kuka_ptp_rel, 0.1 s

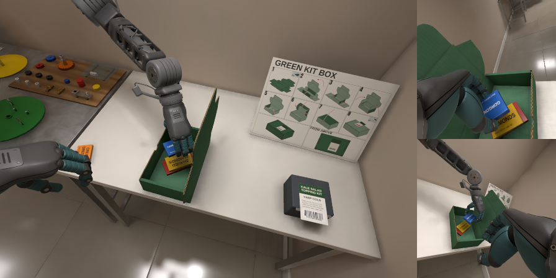R joints 8 67 -32 123 67 -38 -13, 433 -208 1088, 11 13 -99, 62 76 17, 30, tips 15 24 125, 21 69 125, 4 70 125, -12 70 121. L joints 27 14 -44 72 40 -50 -21, 553 30 921, 0 1 -100, -63 78 1, 47, tips 15 -14 124, 21 -76 125, 4 -75 126, -13 -75 121. Torso joints 578. Base. Camera 706 -321 1455, -9 60 -79, 97 24 7

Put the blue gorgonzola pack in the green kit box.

R: PTP_REL {A1 -0.11, A2 0.11, A3 0.03, A4 0.08, A5 0.00, A6 0.07, A7 0.05}
R: GRIP(29.1)
L: PTP_REL {A1 -0.08, A2 -1.11, A3 -0.36, A4 -3.60, A5 0.55, A6 2.58, A7 -1.83}
L: GRIP(32.1)
